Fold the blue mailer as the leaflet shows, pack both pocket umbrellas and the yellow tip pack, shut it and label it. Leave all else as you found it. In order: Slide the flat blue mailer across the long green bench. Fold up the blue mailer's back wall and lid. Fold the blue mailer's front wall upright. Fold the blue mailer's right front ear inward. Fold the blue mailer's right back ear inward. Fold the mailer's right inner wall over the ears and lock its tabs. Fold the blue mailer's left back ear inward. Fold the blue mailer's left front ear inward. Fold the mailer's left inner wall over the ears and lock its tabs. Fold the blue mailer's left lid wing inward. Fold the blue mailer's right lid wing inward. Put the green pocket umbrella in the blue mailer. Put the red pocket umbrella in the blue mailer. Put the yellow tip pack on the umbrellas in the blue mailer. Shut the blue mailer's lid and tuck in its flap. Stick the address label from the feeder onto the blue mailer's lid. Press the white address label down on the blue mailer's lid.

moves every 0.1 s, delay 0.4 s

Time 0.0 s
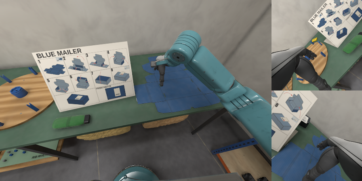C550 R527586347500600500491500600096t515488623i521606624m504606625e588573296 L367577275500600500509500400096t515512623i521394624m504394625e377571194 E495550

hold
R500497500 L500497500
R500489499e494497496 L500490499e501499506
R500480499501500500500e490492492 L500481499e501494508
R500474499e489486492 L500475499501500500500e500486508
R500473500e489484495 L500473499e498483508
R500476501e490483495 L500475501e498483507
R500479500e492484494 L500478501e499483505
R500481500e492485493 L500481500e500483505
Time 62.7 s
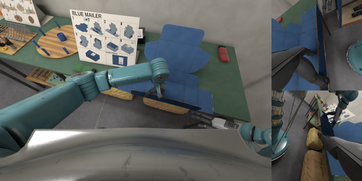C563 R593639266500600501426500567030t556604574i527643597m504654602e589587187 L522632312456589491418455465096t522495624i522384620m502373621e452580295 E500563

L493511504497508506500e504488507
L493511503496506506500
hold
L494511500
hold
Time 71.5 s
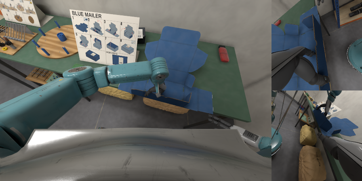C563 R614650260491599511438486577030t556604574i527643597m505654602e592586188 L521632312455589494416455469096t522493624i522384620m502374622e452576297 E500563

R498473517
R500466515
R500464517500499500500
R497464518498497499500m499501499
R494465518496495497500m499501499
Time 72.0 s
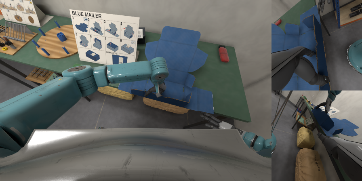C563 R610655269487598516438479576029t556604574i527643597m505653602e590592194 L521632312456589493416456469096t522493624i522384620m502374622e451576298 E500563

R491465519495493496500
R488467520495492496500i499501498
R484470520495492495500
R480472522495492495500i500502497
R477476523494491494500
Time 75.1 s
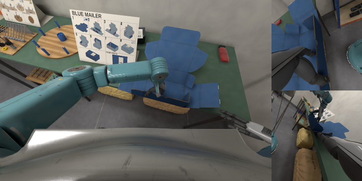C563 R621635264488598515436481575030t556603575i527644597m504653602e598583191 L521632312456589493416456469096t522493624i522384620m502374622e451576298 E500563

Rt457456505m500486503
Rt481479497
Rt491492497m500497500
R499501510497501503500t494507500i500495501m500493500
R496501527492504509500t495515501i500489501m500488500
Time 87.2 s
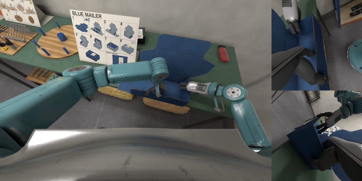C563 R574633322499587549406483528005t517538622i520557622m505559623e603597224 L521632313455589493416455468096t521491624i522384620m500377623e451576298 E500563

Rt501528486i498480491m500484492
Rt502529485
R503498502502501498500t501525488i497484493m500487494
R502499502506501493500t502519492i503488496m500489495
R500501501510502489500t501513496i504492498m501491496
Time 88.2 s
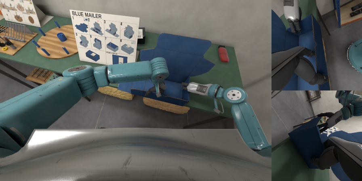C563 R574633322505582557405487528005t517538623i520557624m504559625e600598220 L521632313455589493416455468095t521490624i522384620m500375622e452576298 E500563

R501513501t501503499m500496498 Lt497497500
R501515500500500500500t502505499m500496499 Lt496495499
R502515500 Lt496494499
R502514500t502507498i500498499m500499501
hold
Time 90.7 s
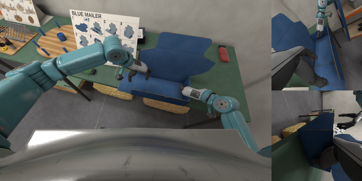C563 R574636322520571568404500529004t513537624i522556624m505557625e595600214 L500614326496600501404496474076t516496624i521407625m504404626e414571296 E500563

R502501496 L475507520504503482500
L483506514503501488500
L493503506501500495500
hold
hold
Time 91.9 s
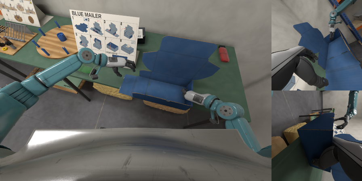C563 R576636316522571567405500531004t513537624i522556624m505557625e595597208 L485619339536593508409537480071t515496624i521410625m504410626e397579281 E500563

R501500502500499500500t502510497i499495498m500496499
R502500505500497500500t500502500i500499500m500499500
R503500506500496500500t500499500i500501500m500501500
R504498506500496500500t500499500i500502500m500502500
R502487503t500499500i500502500m500502500
R500475501t500498500i500503500m500503500e505497502
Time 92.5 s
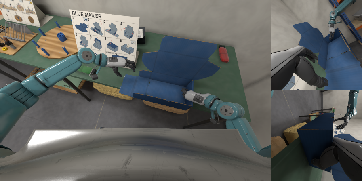C563 R577635316521571567405500530005t513536624i521556624m505557625e596597208 L485619339536593508409537480071t515496624i521410625m504410626e398579281 E500563

R500468500t501492499i500508500m500507499e505497501
R500468500t501491500i500509501m500509500e507496503
R500468500e508496504
R500470500t501496501
R500481500i500502500
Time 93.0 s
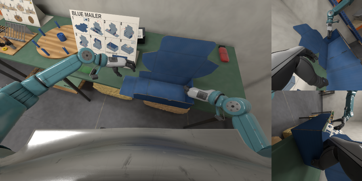C563 R578627318518571568403500526014t513532624i522561625m505561625e601595211 L485619339536593508409537480071t515496624i521410625m504410626e398579281 E500563

R500493500
hold
hold
Rm499501500
R497501501498503502500
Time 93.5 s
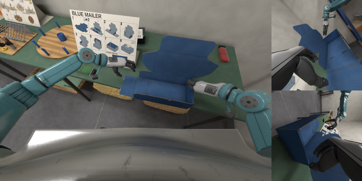C563 R578615318518571568403500526029t515524625i522568625m505568625e604593213 L485619339536593508409537480071t515496624i521410625m504410626e397579281 E500563

R491501501494508505500
R487500501491513507500
R485500501490514508500
R485501501490514508500
R486501501490514509500
R486501501489515509500e478516517
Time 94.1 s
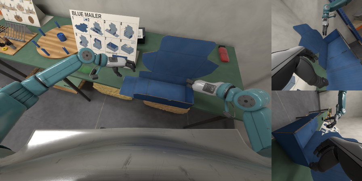C563 R575615318520575563406497533029t515524625i522569625m504569625e603595214 L485619339536593508409537480071t515496624i521410625m504410626e397579281 E500563

R486501502489514508500
R486501502490514508500
R486501501490514508500
R486501501490514508500
R487501501490514508500
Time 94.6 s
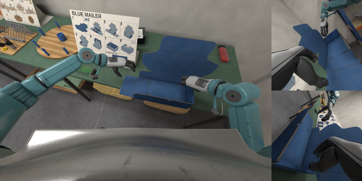C563 R568616318521589541419492558029t515524625i522569625m504569625e593603222 L485619339536593508409537480071t515496624i521410625m504410626e397579281 E500563

R487501501489514509500
R487501501489514509500
R487502501490514508500
R487502501490515508500e492502514
R488510501491513507500e495501507
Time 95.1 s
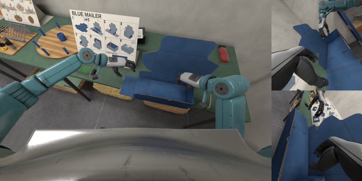C563 R561617317515597519437494578029t515524625i522569625m504569625e583608231 L485619339536593508409537480071t515496624i521410625m504410626e397579281 E500563

R491525501493509505500e495501495
R493537501496505503500e503499485
R495543501e506499481
R498539500
R499529500
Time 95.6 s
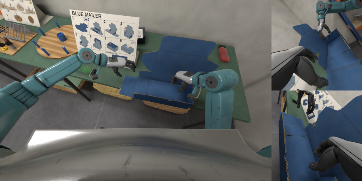C563 R553623317503600498459503591029t515524625i522569625m504569625e575610237 L485619339536593508409537480071t515496624i521410625m504410626e397579281 E500563

R499519500
R500515500
R500512499
R501512498
Ri500503501m501501501
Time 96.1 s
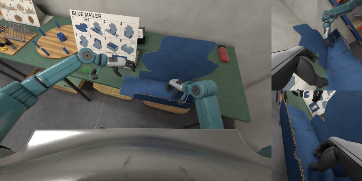C563 R552639317501600496461504592029t515525625i522569625m504569625e577610231 L485619339536593508409537480071t515496624i521410625m504410626e397579281 E500563

hold
Ri499504501
Rt501501499i499505501m500502501 L500503503
L499518513500497500500
Rt501502499i500506501 L499533525500495500500
Ri500506502 L503535534500496500500
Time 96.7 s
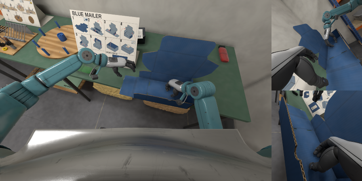C563 R551640318501600498461502592028t515524625i521566625m504568625e577610231 L485619339536593508409537480071t515496624i521410625m504410626e398579281 E500563

Rt501503500i500503501m500501501 L509527536500497500500
Rt501508499i500499500m500499500 L518517528
Rt502513497i500495499m500497499 L526511517
L532506505e522499510
Rt501511498 L532503494
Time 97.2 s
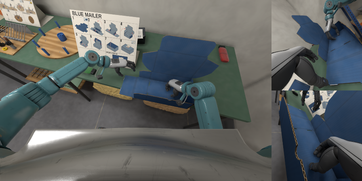C563 R551640318501600499461501592028t514524624i521566624m504568625e577610230 L486630350537593509411538476071t515496624i521410625m504410626e405583283 E500563

Rt499492502i500505502m500504502 L518498484501500501500
Ri500507503m500505502 L502497476502501501500
Ri500508503m500506503 L494495469505503502500
R502511496t499492502m500506502 L496494465507506504500
Rt500493501i500508502 L506493466507508505500
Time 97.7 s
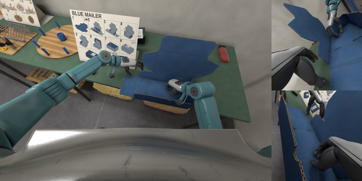C563 R551640319500600499461501592015t516534622i521564623m504565624e576610230 L500634352536593510411537475071t515496624i521410625m504410626e418585288 E500563

Rt500494501i500509502 L517493469506510506500
Rt500494501m500505502 L527493477505512509500
Rt500495501i500509502 L533492487503513511500e525489523
Ri500510502 L536493497502513512500e536485528
Rt500495501m499505502 L536495505501513513500
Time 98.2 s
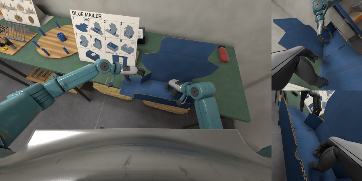C563 R551640318500600499461501592025t515526624i521566625m504568625e577610230 L500632337531594517407534486071t515496624i521411625m504410626e408584284 E500563

Ri500511502 L535497514501512513500
L531498520502511511500
Rt500495501i501512502 L519499515501507507500
Ri501512503
Rm500505503 Lm500498500
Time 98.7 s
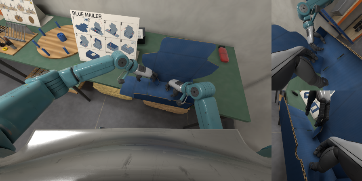C563 R551640318501600499461501592028t515525624i521566625m504568625e577610230 L516628334515598516401514510070t515496624i521411625m504411626e422579294 E500563

Rt500496501i501513502
Ri501513502m500505502 Lm500498500
Rt500500501 L498501500500498499500
Ri501513502 L485502491499494494500m499498499
Rt500501500i501514502 L471503483498490489500
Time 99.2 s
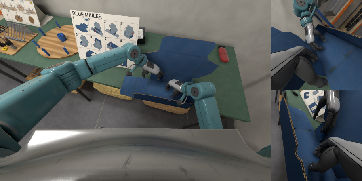C563 R551640318500600499461501592031t515521625i521567625m504569626e577610230 L522628338508598516402505518070t515496624i521411625m505411625e436574300 E500563

L462505485498487486500
Rt500501499m500504501 L461506492498486487500
Rt500502499 L461507497498487489500m500501501
Ri501514501m500503501 L461508496497488492500
Rt500502499 L459507485498489497500
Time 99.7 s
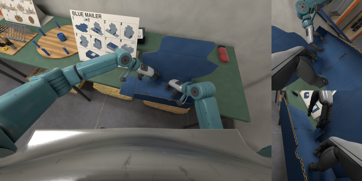C563 R552640318501600499461501592032t515522625i521568626m504570626e577610230 L513629333519597517402518506071t515496624i521411625m504409625e419580293 E500563

Rt500501500 L457505473499490501500
Ri500515502 L456503466499491503500
Rm499502502 L458503465498492504500
L466503462498494503500
Rt500501500 L476503459499495502500
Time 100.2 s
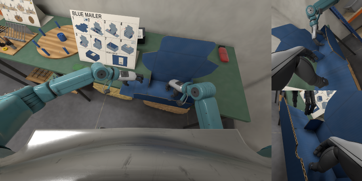C563 R552640318500600499461501592030t515524624i521568625m504570625e577610230 L494631327526595519405529486071t515496624i521411625m504410625e401583280 E500563

Ri501515502m500501502 L487502458
Rt500502500 L495501460
L499501475
L500501492
hold
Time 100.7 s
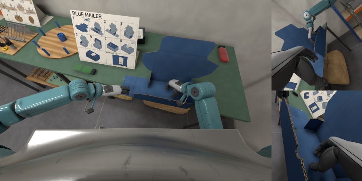C563 R551640318500600499461501592030t515524625i521568625m504570625e577610230 L476632307519596521407525474071t515496624i521411625m504410625e383580260 E500563

Rm500501501
hold
Ri500514501
hold
Rt500501499
L501501502
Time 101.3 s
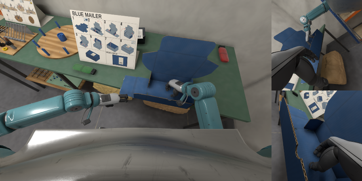C563 R551640318500600500461500592029t515525625i521569626m504570626e577610230 L475632298519596520407524474071t515496624i521411625m504410625e379579253 E500563

hold
Rt500499500m500501501
Ri500512502 L500501501
hold
L508501500
Rm500501501 L523501497
L534501496
L536500500
Ri500511502 L526500512499502500500
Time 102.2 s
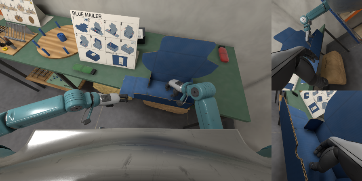C563 R551640318500600500461500592029t515525624i521570625m504569625e577610230 L475632298519596520407524474071t515496624i521411625m504410625e379579253 E500563

L512500526499505499500
Rm500500501 L506499536499507498500
L510499539498510498500
L518498536497512498500
Ri501511501m500501500 L526497531496513500500
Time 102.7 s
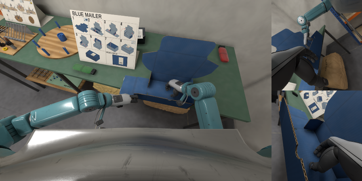C563 R551640318500600500461500592029t515525624i521570626m504569626e577610230 L490633300520596519406524475071t516496624i521411625m504410625e391589260 E500563

Rm500501500 L530496522494514503500
L531495513493515506500
L531494505492515509500
L531494497492513512500
Ri501510502 L530494489493512513500
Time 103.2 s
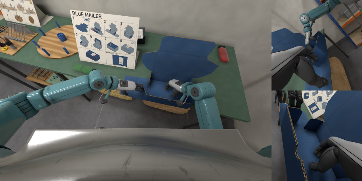C563 R551640318500600500461500592029t515525624i521569626m504569626e577610230 L497632315525596512404526491070t515496624i521411625m504411626e399584277 E500563

L527495480494511514500
L519497481496508511500i500498500
Ri500510502 L509499490498504506500
hold
hold
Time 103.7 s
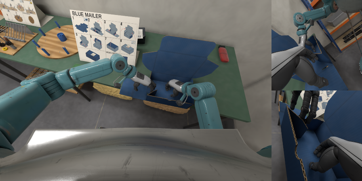C563 R551640318500600500461500592029t515525624i521569625m504569625e577610230 L513629314506600493402507516070t515496624i521412626m504410625e424578296 E500563

hold
hold
L495502507501498497500
L486503517503494491500i501499499e476503493
L478505522505490487500
Ri500509502 L473506518506488487500
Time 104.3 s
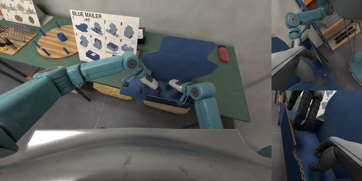C563 R551640318500600500461500592029t515525624i521569625m504569625e577610230 L516628310498599490402500521071t515496624i521411626m504410625e428577297 E500563

L471507509507487488500
L471507502507486490500i500500501
L473507497509489494500
Rm501501500 L476506494513494498500
Ri501510501 L479506493516498501500i500501500
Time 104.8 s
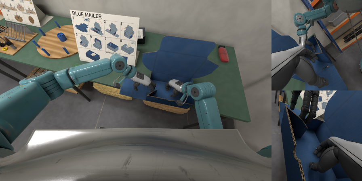C563 R551640318500600500461500592029t515525624i521569625m504569625e577610230 L509629317514599497401514509071t515496624i521410625m504410625e416580292 E500563

L479507494517501504500
L479507495518502505500
Ri501509502m499500501 L479507494518503505500
L480507494518503505500
L480507495518502505500
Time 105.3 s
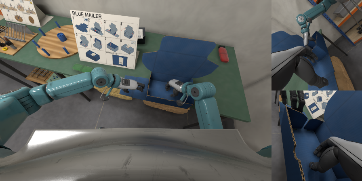C563 R551640318500600500461500592029t515525624i521569625m505570625e577610230 L494633316521595523402522499071t515496624i521410626m504410625e396583276 E500563

Rm499500500 L479507495517502505500
L479507494517502505500
L479508494518502505500
L479508495518502505500
L484506496514502504500
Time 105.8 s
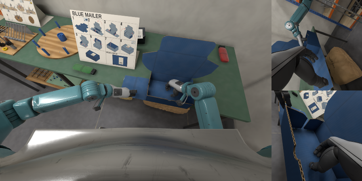C563 R551640318500600500461500592029t515525624i521569625m504569625e577610230 L484635314515586549401513508071t515496624i521410625m504410625e389583266 E500563

L492503498507501503500
Ri500509501m501500500 L498501501502500501500
hold
hold
Ri500509502 L499517494
